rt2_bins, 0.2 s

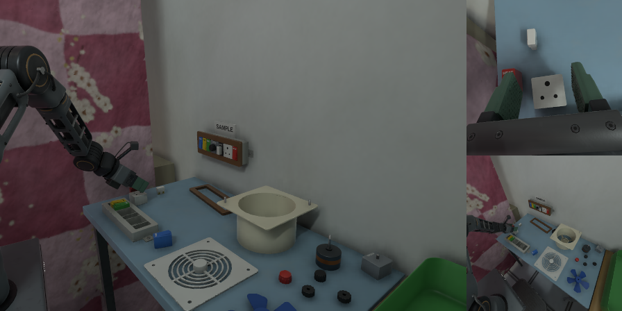R 475 395 869, 75 10 -65, 13 -99 0, 63. Base. Camera 207 -607 1242, 52 81 -27, 84 -55 -1

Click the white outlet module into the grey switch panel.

0 128 128 118 128 128 128 105 128 128 128
